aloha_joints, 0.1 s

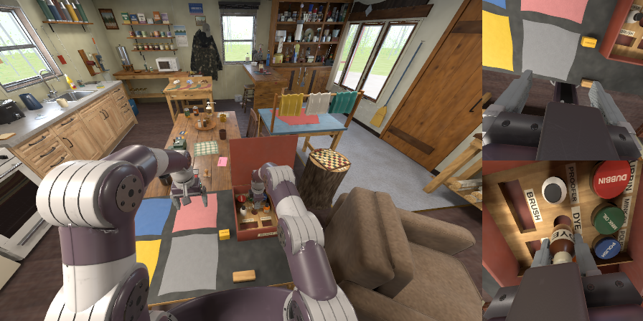R joints -2 66 3 70 0 41 -88, 571 -168 112, 0 1 -100, 100 0 0, 37. L joints -9 16 6 104 0 53 9, 433 132 357, 0 0 -100, 0 -100 0, 94. Torso joints 807. Base. Camera 29 -11 894, 77 -10 -63, -13 -99 0
[-0.153, 0.286, 0.108, 1.823, 0.000, 0.925, 0.153, 1.00, -0.038, 1.156, 0.051, 1.219, 0.008, 0.716, -1.535, 0.39, 0.807, 0.000, 0.000, 0.000]

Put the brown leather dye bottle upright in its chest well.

[-0.153, 0.286, 0.108, 1.823, 0.000, 0.925, 0.153, 1.00, -0.038, 1.170, 0.054, 1.210, 0.009, 0.707, -1.536, 0.36, 0.807, 0.000, 0.000, 0.000]
